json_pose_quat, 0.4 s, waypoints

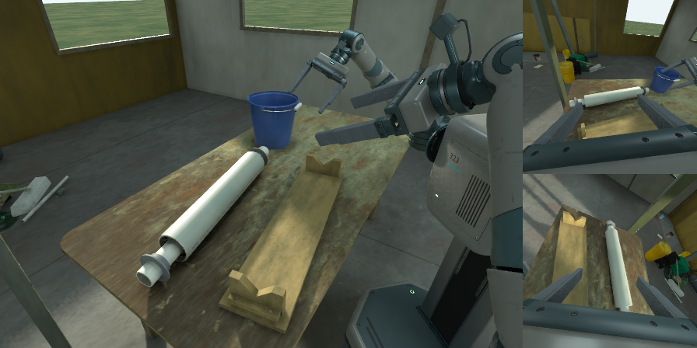R 412 -476 426, 67 23 -71, 61 -72 34, 128. L 517 35 561, 49 -73 -47, -74 -64 22, 128. Camera 759 517 767, -15 -83 -53, -98 18 -1
{"right": {"position": [0.412, -0.476, 0.426], "rotation": [0.033, 0.844, 0.376, 0.381], "gripper": 0.128}, "left": {"position": [0.517, 0.035, 0.561], "rotation": [0.297, 0.802, -0.307, 0.417], "gripper": 0.128}}

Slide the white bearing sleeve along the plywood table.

{"right": {"position": [0.536, -0.411, 0.344], "rotation": [0.068, 0.851, 0.405, 0.326]}, "left": {"rotation": [0.298, 0.802, -0.307, 0.418]}}
